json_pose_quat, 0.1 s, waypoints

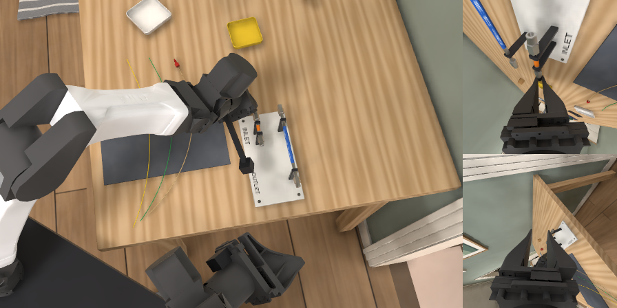R 310 -122 171, 86 -26 -43, -32 38 -87, 30. L 569 87 67, 69 -1 -72, -54 66 -52, 8. Camera 201 -80 912, 29 17 -94, 49 -87 -1
{"right": {"position": [0.310, -0.122, 0.171], "rotation": [0.375, -0.406, 0.742, -0.378], "gripper": 0.030}, "left": {"position": [0.569, 0.087, 0.067], "rotation": [0.338, -0.383, 0.846, -0.156], "gripper": 0.008}}

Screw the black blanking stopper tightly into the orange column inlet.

{"right": {"rotation": [0.376, -0.407, 0.740, -0.380]}, "left": {"position": [0.568, 0.089, 0.064], "rotation": [0.391, -0.411, 0.723, -0.395], "gripper": 0.003}}
